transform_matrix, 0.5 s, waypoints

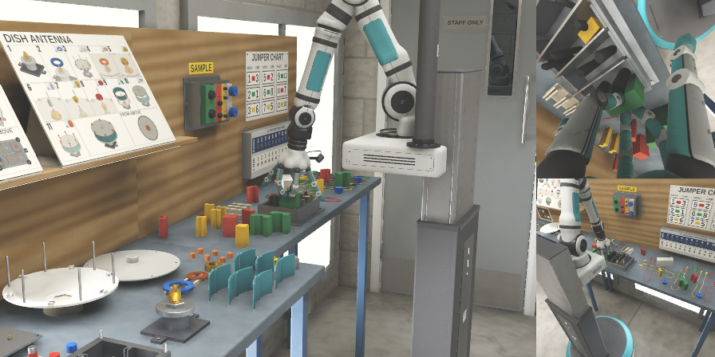R 384 99 94, 17 0 -99, -9 100 -1, 15, tips 0 -15 147, 99 -33 140, 10 13 146, -9 12 147, -97 -32 141. Base. Camera -515 1938 540, 46 -87 -19, -88 -47 0
matrix: -0.982 -0.086 0.166 0.384 -0.088 0.996 0.000 0.099 -0.165 -0.014 -0.986 0.094; gripper: 0.015; thumb: 0.000 -0.015 0.147; index: 0.099 -0.033 0.140; middle: 0.010 0.013 0.146; ring: -0.009 0.012 0.147; little: -0.097 -0.032 0.141
base: 0.000 0.000 0.000

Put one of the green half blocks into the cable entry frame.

matrix: -0.984 -0.087 0.156 0.384 -0.087 0.996 0.005 0.099 -0.156 -0.009 -0.988 0.094; gripper: 0.018; thumb: 0.000 -0.017 0.147; index: 0.100 -0.033 0.140; middle: 0.011 0.014 0.146; ring: -0.010 0.013 0.147
